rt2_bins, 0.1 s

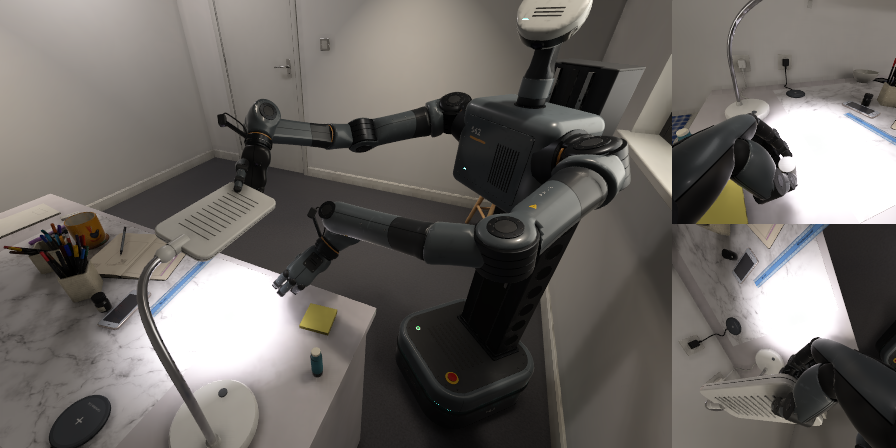R 760 -46 328, 34 94 -6, 13 -11 -99, 13, tips 15 30 124, 25 59 125, 6 61 124, -14 63 121. L 695 -2 80, 44 -41 -80, -71 -70 -3, 17, tips 17 -30 123, 25 -64 125, 6 -62 125, -14 -43 56. Camera 747 588 647, -26 -79 -56, -95 33 -2

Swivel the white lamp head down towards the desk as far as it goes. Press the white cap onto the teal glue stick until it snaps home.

0 126 123 128 128 128 128 205 128 126 128 128 131 128 128 130 128 128 130 128 122 141 136 125 123 141 250 128 128 128 128 128 128 128 128 128 128 128 128
